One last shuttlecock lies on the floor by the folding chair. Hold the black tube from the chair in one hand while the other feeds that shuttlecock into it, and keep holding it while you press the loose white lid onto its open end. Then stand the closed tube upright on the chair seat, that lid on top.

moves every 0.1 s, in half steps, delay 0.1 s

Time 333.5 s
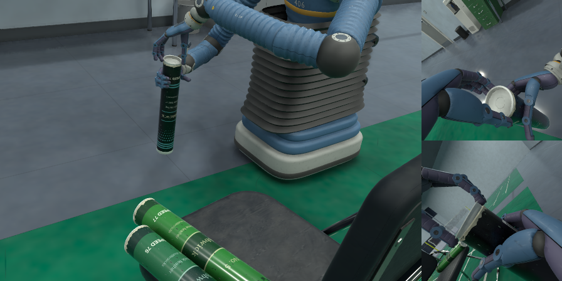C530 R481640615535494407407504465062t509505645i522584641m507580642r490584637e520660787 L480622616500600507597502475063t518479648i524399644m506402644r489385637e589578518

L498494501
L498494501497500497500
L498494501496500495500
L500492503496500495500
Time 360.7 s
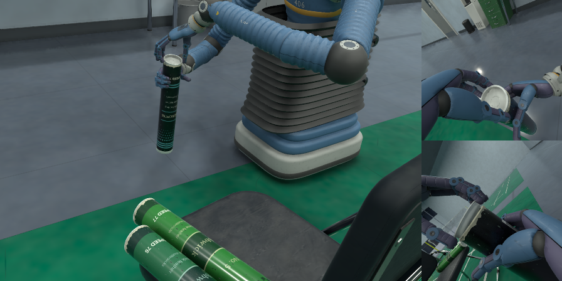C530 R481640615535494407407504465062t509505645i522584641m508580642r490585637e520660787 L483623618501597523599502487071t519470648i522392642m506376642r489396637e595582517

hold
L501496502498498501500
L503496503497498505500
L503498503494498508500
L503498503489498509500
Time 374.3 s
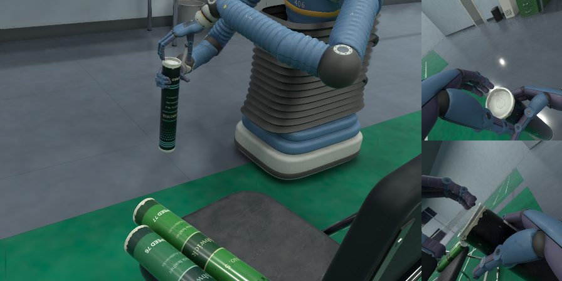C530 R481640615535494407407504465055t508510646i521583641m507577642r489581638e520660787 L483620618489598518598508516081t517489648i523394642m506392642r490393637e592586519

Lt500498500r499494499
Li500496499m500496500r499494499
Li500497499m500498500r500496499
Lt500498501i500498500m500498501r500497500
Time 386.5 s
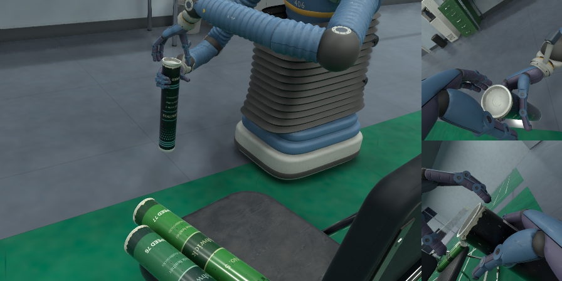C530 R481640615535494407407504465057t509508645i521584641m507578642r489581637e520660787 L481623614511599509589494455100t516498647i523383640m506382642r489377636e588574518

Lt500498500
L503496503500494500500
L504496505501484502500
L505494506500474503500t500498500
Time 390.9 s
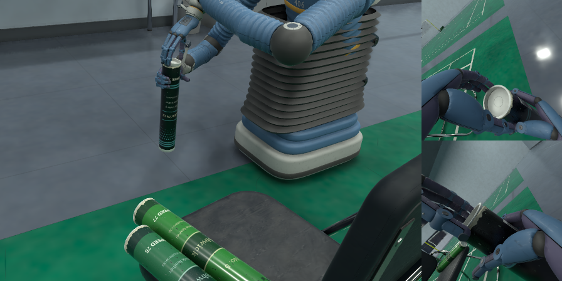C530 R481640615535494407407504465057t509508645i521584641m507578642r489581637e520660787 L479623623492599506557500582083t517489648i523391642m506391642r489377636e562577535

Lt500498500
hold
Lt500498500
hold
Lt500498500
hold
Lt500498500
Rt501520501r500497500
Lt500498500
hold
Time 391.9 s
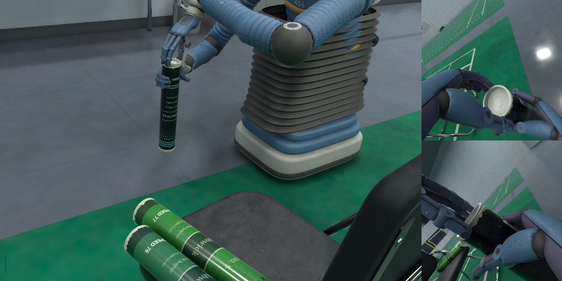C530 R481640615535494407407504465057t508509645i521584641m507578642r489581638e520660787 L479623623492599506557500582077t518483648i523391642m506391642r489377636e562577535

Lt500498500
hold
hold
Lt500498500
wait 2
Lt501498500
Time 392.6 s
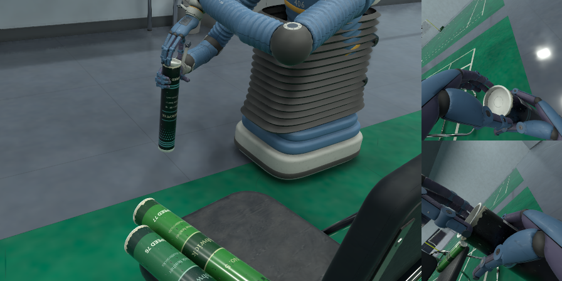C530 R481640615535494407407504465057t508509646i521584641m507578642r489581638e520660787 L479623623492599506557500582073t518479648i523391642m506391642r489377636e562577535

hold
Rt503520501
Lt500498500
hold
hold
Lt500498500
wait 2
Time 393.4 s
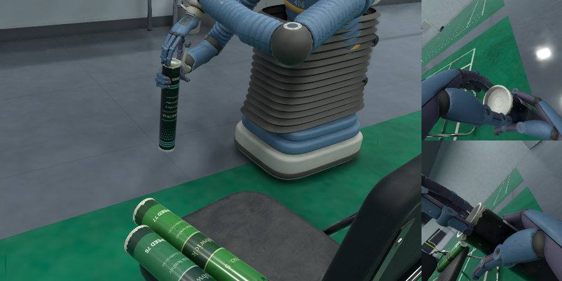C530 R481640615535494407407504465057t509509646i521584641m507578642r489581638e520660787 L479623623492599506557500582069t519475648i523391642m506391642r489377636e562577535

Lt500498500
hold
hold
Lt500498500
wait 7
L502496499e500494497
L502496499502500499500e500482494
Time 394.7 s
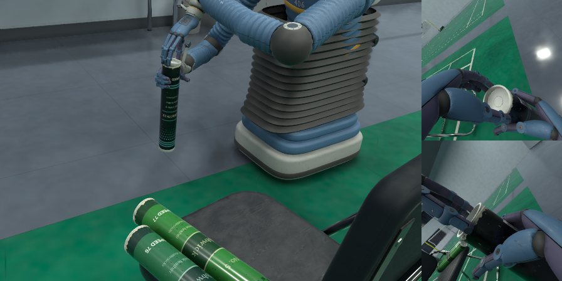C530 R481640615535494407407504465057t509509646i521584641m507578642r489581638e520660787 L479623623492599506557500582067t519473648i523391642m506391642r489377636e562577535

L502494499506500498500e503478492
L500492497509502498500e508482491
L502494496509502498500e511494491
L500494497509500498500
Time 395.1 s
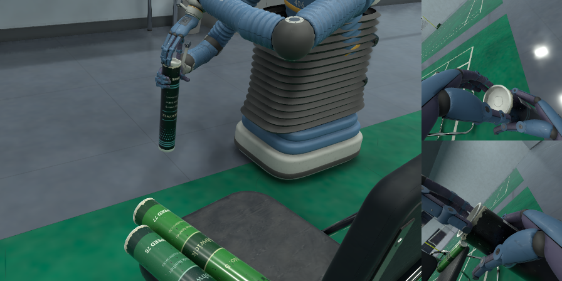C530 R481640615535494407407504465057t509509646i521584641m507578642r489581638e520660787 L479622623493599509557497582067t519473648i523391642m506391642r489377636e562573533

L500494497507500496500
L500494497507502496500i500501501
L502496499506500498500i500502501
L503496497504500499500t501498500i500501501
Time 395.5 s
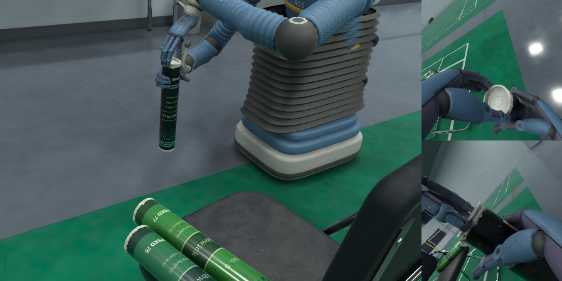C530 R481640615535494407407504465057t509509646i521584641m507578642r489581638e520660787 L479622623496599515558490581067t519473648i523391642m506391642r489377636e564573532

hold
hold
L501496502t500499500i500499499
Li500498499
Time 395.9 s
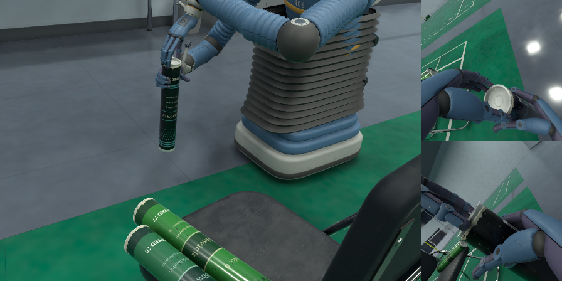C530 R481640615535494407407504465057t509509646i521584641m507578642r489581638e520660787 L479622623496599517558489581066t520472648i523391643m506391642r489377636e565573531

Li499498499
L500496500500500497500t500499500i499500500
L500496500500500494500i500501500
L500496500500500494500
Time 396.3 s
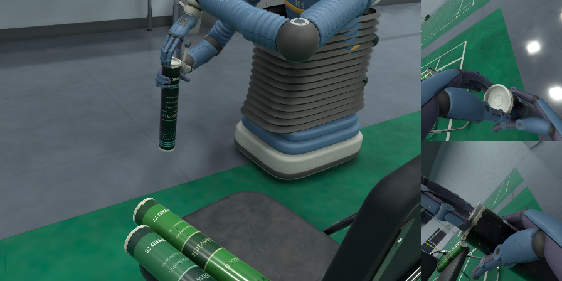C530 R481640615535494407407504465057t509509646i521584641m507578642r489581638e520660787 L479622623497599517558488581067t520472648i522389642m506391642r489377636e565573532

L502496499499500496500
hold
hold
Lt500499500
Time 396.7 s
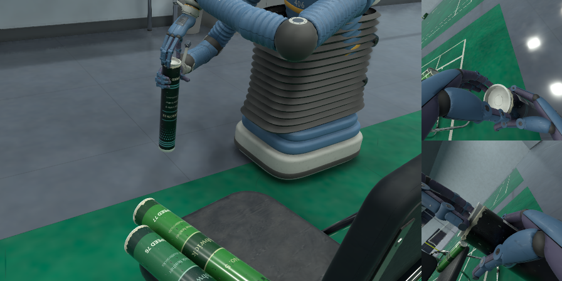C530 R481640615535494407407504465057t509509646i521584641m507578642r489581638e520660787 L479622623500599516557486581066t520472648i523390642m506391642r489377636e564573532

hold
hold
hold
Lt500499500
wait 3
Lt500499500
hold
hold
L504498499
hold
Lt500499500
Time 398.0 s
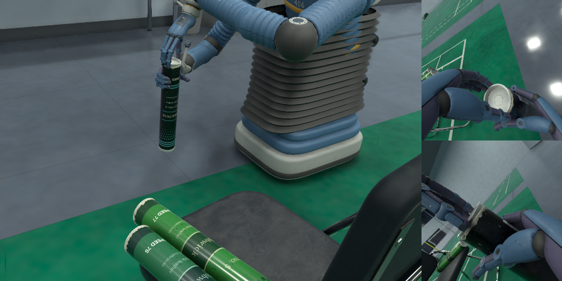C530 R481640615535494407407504465057t509509646i521584641m507578642r489581638e520660787 L479622623500599516557486581066t520471648i523390642m506391642r489377636e564573532

hold
hold
L503496500
Lt500499500
L503496500i500501501
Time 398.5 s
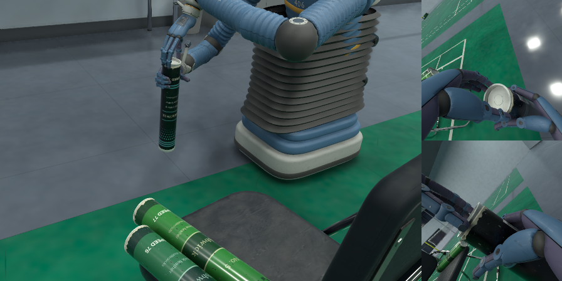C530 R481640615535494407407504465057t509509646i521584641m507578642r489581638e520660787 L480622623500599516557486581066t520471648i523390642m506391642r489377636e564573532

L503494500i500502501
Li500504502
L503496503t500499500i500504501
hold
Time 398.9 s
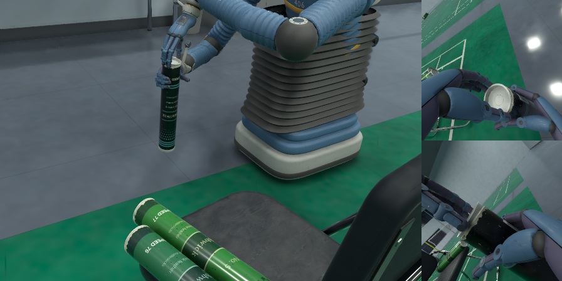C530 R481640615535494407407504465057t509509646i521584641m507578642r489581638e520660787 L480621623500599516557486581065t520471648i523391643m506391642r489377636e564573532

Li500500499
Li499499499
Li499499499
L502496499t500499500
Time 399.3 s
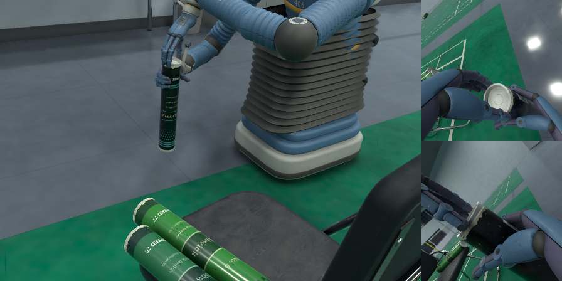C530 R481640615535494407407504465057t509509646i521584641m507578642r489581638e520660787 L480621623500599516557486581065t520470648i523390642m506391642r489377636e564573532

hold
L502496499499500498500i500501501
L501496502500500497500
L501496502499500496500
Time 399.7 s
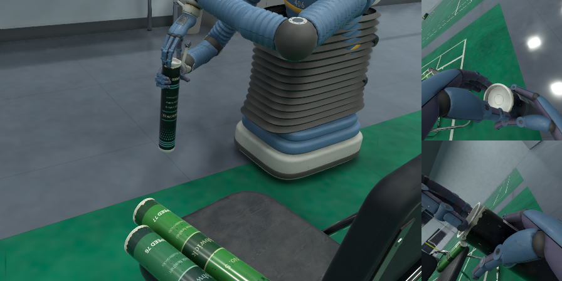C530 R481640615535494407407504465057t509509646i521584641m507578642r489581638e520660787 L480621623501599516557486581064t520470648i522390642m506391642r489377636e564573532

Li501502500
L501498502499500496500
L501498502499500496500i501503500e491484505
L501496502499502496500e491472502
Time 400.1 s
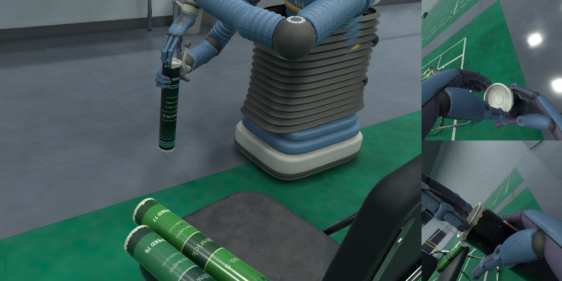C530 R481640615535494407407504465057t509509646i521584641m507578642r489581638e520660787 L480622623504599516557485581064t520469648i523390642m506391642r489377636e562573533

L501494502i500503501e493470501
L501498502499500498500e493480504
Li499502501e496488501
Li498502501
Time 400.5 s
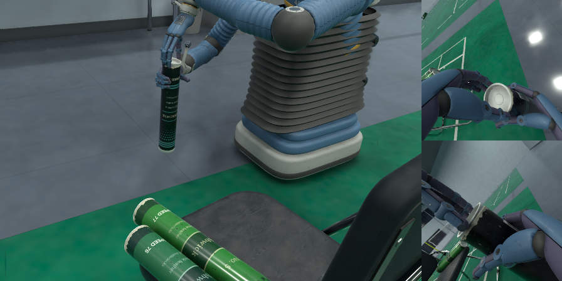C530 R481640615535493407407504465057t509509646i521584641m507578642r489581638e520660787 L480621623506599514557485581064t520469648i524391642m506391642r489377636e561566533

Li498502501
hold
hold
Li501503501
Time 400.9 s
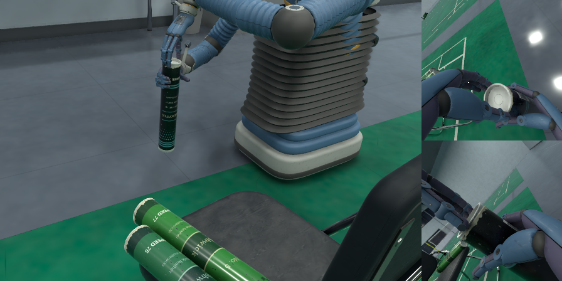C530 R481640615535493407407504465057t509509646i521584641m507578642r489581638e520660787 L480621623506599514557485581064t520469648i522390642m506391642r489377636e561565533

Lt498514500i502502500
Li503501500
Lt498514500i502500499
Lt498514499
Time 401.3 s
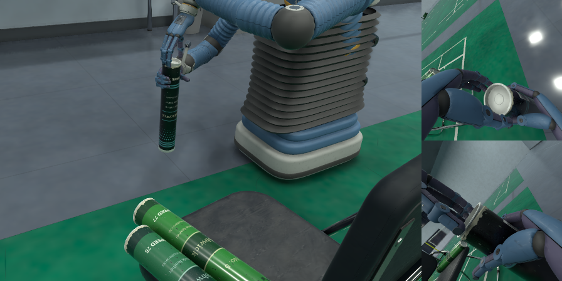C530 R481640615535493407407504465057t509509646i521584641m507578642r489581638e520660787 L480621623506599514557485581076t518482648i524390642m506391642r489377636e561565533

Lt498512499i499501500
Lt499509499i497501501
Lt500502500i496502501
Li497503501
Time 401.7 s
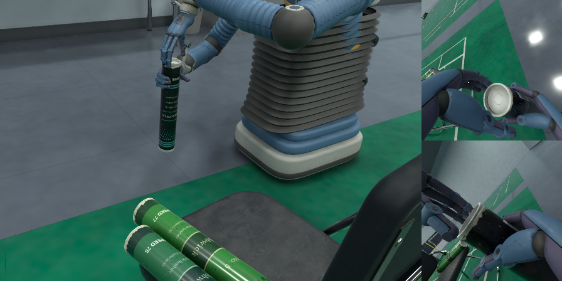C530 R481640615535493407407504465057t509509646i521584641m507578642r489581638e520660787 L480621623506599514557485581090t516495647i523390642m506391642r489377636e561565533

Li499504501
Lt500501500i501504501
Li502504501
Lt500503500i503504501
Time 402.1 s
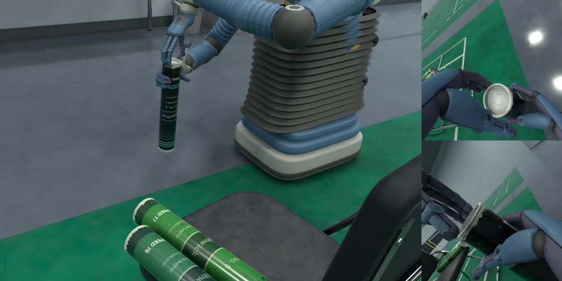C530 R481640615535493407407504465057t508509646i521584641m507578642r489581638e520660787 L480621623506599514557485581089t517495647i522391642m506391642r489377636e561565533

Lt499504499i503503500
Lt499505499i502502500
L500496497t499507498i500501500
L499496496t499508498i498500500
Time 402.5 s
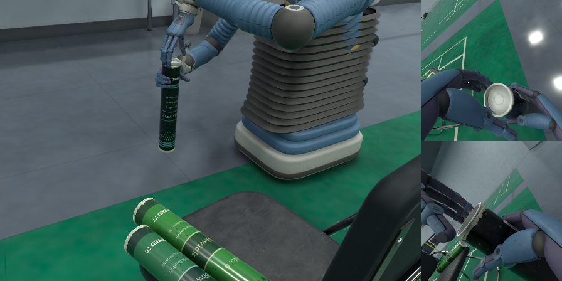C530 R481640615535493407406504465057t509509646i521584641m507578642r489581638e520660787 L480621623506599514557485581094t516500646i525391642m506391642r489377636e561565533

L498498494i497500500
L499498496498500504500t500504499i497499500
L500496497495500507500i499499500
L500494500495500507500i501500500
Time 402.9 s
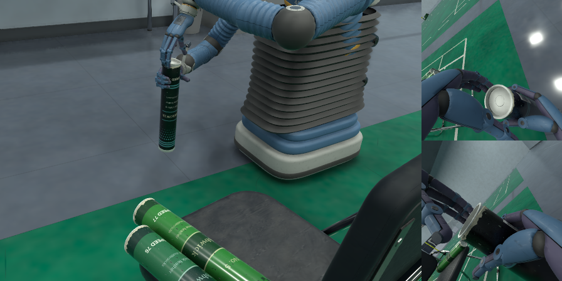C530 R481640615535494407407504465057t509509646i521584641m507578642r489581638e520660787 L479622622505599513557486581102t515508644i522391642m506391642r489377636e561565533

L501496502495500507500i501500500
L501496502494500508500
L501496502494498508500
L501498502494498508500
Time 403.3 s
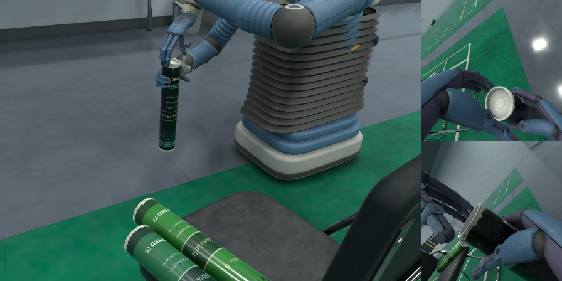C530 R481640615535494407407504465057t509509646i521584641m507578642r489581638e520660787 L479621622499600509557493582103t515508644i523391642m506391642r489377636e560565533

Rt503519501r501497500 L504500502495500507500
L504500502497500508500
L504500502495500510500
L504500502494500508500
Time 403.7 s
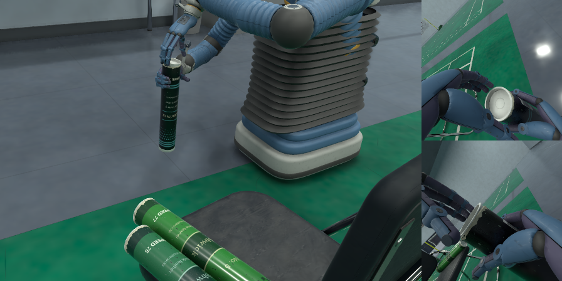C530 R481640615535494407407504465057t509509646i521584641m507578642r490581638e520660787 L479622623494600505557499582103t515508644i523391642m506391642r489377636e560565534

L503500500495498507500
L503500500497498505500e497496503
L503498500497500503500e497496503
L503496500497500503500
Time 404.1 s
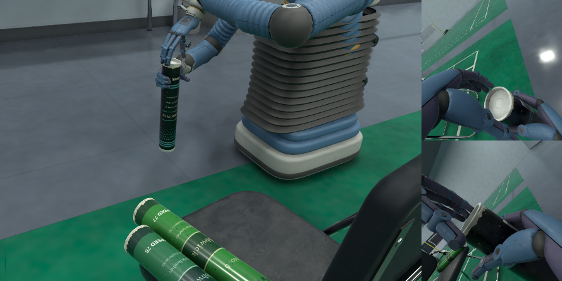C530 R481640615535494407407504465057t509509646i521584641m507578642r490581638e520660787 L479623623489599502556505582103t515508644i523391642m506391642r489377636e559565534

hold
hold
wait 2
L501496502502500499500
L503496503
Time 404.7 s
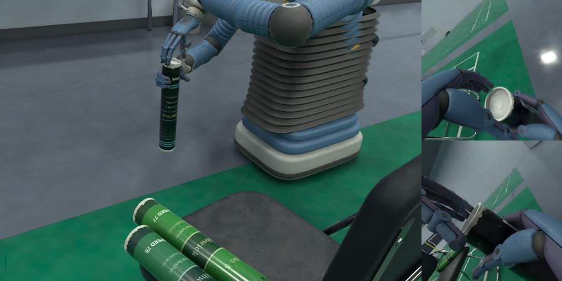C530 R481640615535494407407504465057t509509646i521584641m507578642r490581638e520660787 L479623623488599501556506582103t515508644i523391642m506391642r489377636e559564535

L504498502503502500500
L504498502503502500500
L503496500502500499500
hold
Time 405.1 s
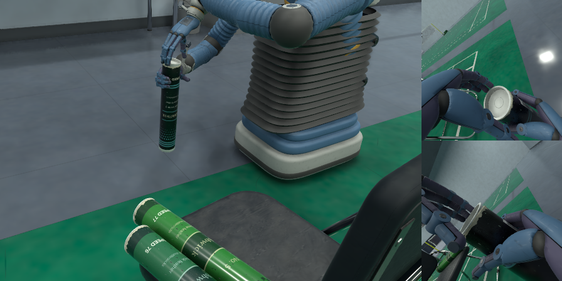C530 R481640615535494407407504465057t509509646i521584641m507578642r490581638e520660787 L479623623489599503557504582103t515508644i523391642m506391642r489377636e559565534

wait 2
Lt500498500
hold
Lt500494501
Lt501493501
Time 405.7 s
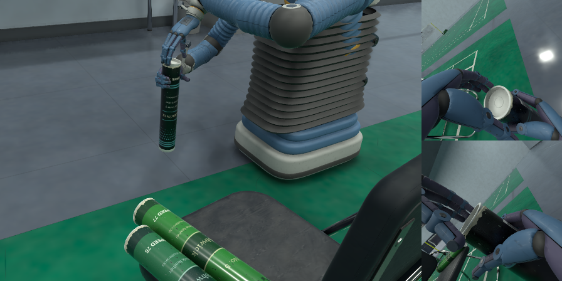C530 R481640615535494407407504465057t509509646i521584641m507578642r490581638e520660787 L479623623490599503557504582101t515507644i523391642m506391642r489377636e559565534

Lt501492501
Lt501492501
Lt500498500
Lt500498501
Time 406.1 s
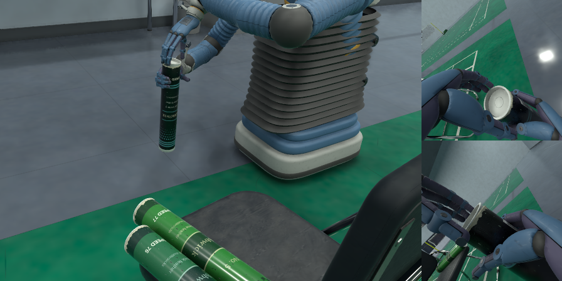C530 R481640615535494407407504465057t509509646i521584641m507578642r490581638e520660787 L479623623490599503557504582090t516496647i523391642m506391642r489377636e559565534

hold
Lt500498501
Lt500498500
hold
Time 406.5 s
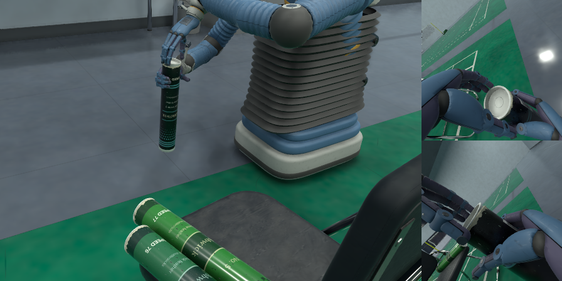C530 R481640615535494407407504465057t509509646i521584641m507578642r490581638e520660787 L479623623490599503557504582089t516495647i523391642m506391642r489377636e559565534

hold
Lt500498500
Lt501497500
hold
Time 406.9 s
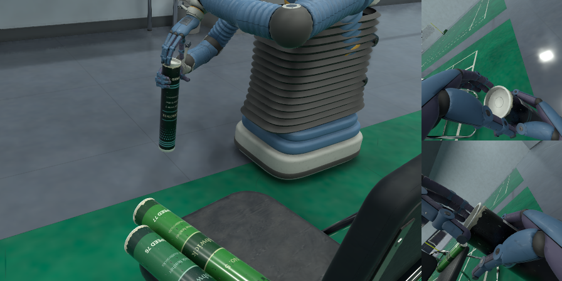C530 R481640615535494407407504465057t509509646i521584641m507578642r490581638e520660787 L479623623490599503557504582087t517493648i523391642m506391642r489377636e559565534

Rt501519500r499497499 Lt500498500
hold
hold
Lt500498501
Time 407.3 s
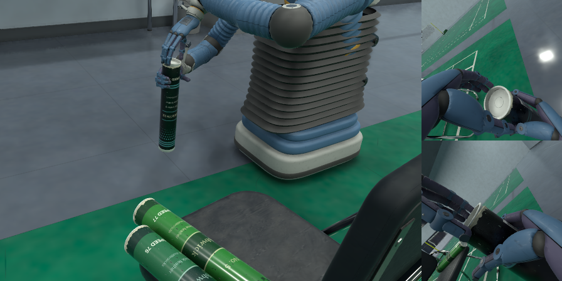C530 R481640615535494407407504465059t509507645i521584641m507578642r489581637e520660787 L479623623490599503557504582084t517490647i523391642m506391642r489377636e559565534

Rt502521502i499480498m500499500r500498500
hold
Lt501498500
hold
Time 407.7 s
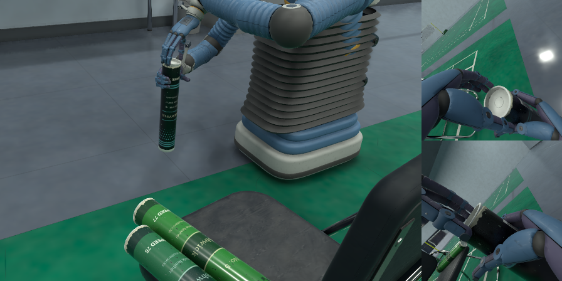C530 R481640615535494407407504465058t509508645i521584641m507578642r489582638e520660787 L479623623490599503557504582081t518486648i523391642m506391642r489377636e559565534

Lt500498500
Lt500498500
hold
hold
Lt500498500
hold
hold
Lt500498500
hold
hold
Lt501498500
hold
hold
Lt500498500
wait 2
Lt500498500
Rt503520501i499479498m500498500r500497500
hold
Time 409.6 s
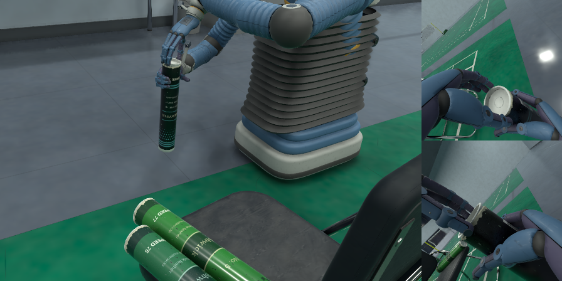C530 R481640615535494407407504465058t509509645i521584641m507578642r489582638e520660787 L479623623490599503557504582072t519478648i523391642m506391642r489377636e559565534

Lt500498500
hold
hold
Lt500498500
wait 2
Lt500498500
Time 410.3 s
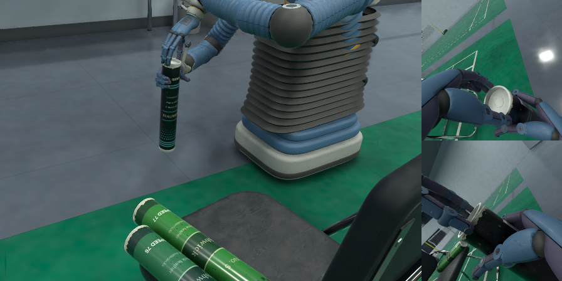C530 R481640615535494407407504465058t509508645i521584641m507578643r489581638e520660787 L479623623490599503557504582069t519475648i523391642m506391642r489377636e559565534

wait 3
Lt501498500
hold
hold
L502494499
L502494499503500500500
L502494499
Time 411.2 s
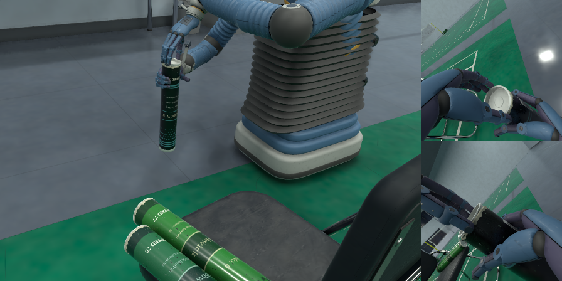C530 R481640615535494407407504464058t509508645i521584641m507578643r489581638e520660787 L479622623490599503557504582067t520473648i523391642m506391642r489377636e559565534

L500494497503500497500
L500494497503500497500
L502494499504500499500
Rt501520501m500498499 L502496499504500499500
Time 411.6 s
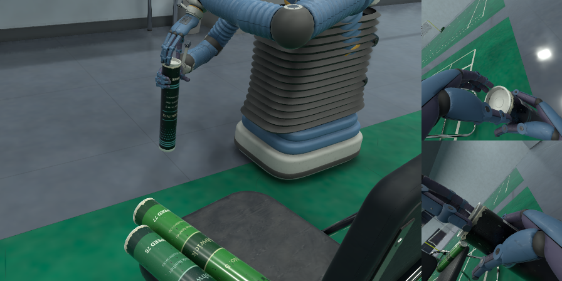C530 R481640615535494407407504464058t509508645i521584641m507578643r489581638e520660787 L479622623491599505557501582067t520473648i523391642m506391642r489377636e560565534

L500496497503502497500
L500496497503502497500
L502494499503500497500
L502494499503500497500
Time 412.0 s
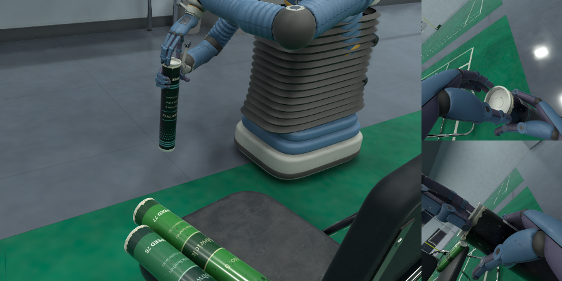C530 R481640615535494407407504464057t509509646i521584641m507578642r489581638e520660787 L479622623493599508558497582067t520473648i523391642m506391642r489377636e561565533

L502496499504500499500
L500496497504500499500
L500496497503500497500
L502496499503500497500
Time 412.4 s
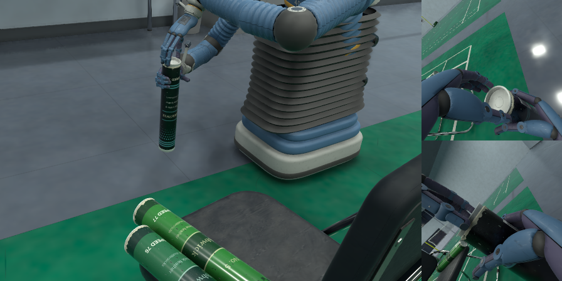C530 R481640615535494407407504464057t509509646i521584641m507578642r489581638e520660787 L479621623494599511557494582067t520473648i523391642m506391642r489377636e562566532

hold
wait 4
L501496502
hold
hold
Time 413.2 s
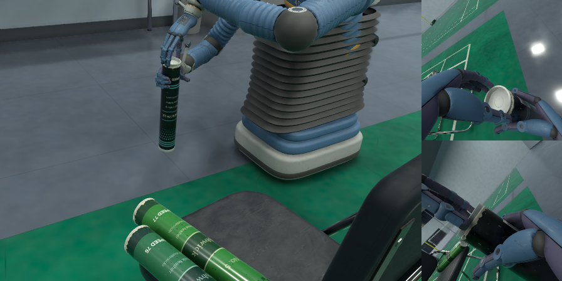C530 R481640615535494407407504465057t509509646i521584641m507578642r489581638e520660787 L479621623495599512557493582067t520473648i523390642m506391642r489377636e562566532

L504496502
hold
hold
hold
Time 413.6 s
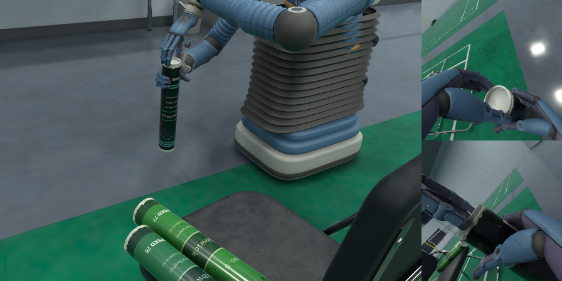C530 R481640615535494407407504465057t509509646i521584641m507578642r489582638e520660787 L479621623495599512557493582067t520473648i523390642m506391642r489377636e562566532

Li501501500
hold
L501496502t500498500
L501496502502500499500i500501501
Li499501501
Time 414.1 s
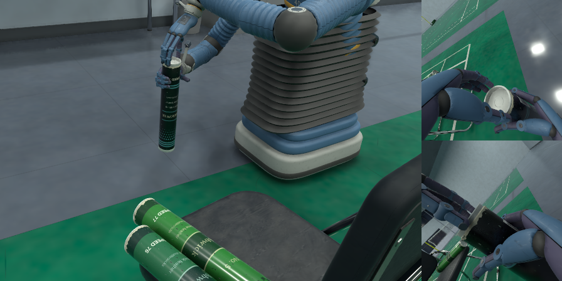C530 R481640615535494407407504465057t509509646i521584641m507578642r489582638e520660787 L479621623495599512557493582067t520472648i524391642m506391642r489377636e562566532

L503498500i498502501
hold
hold
Li500501500m501501500
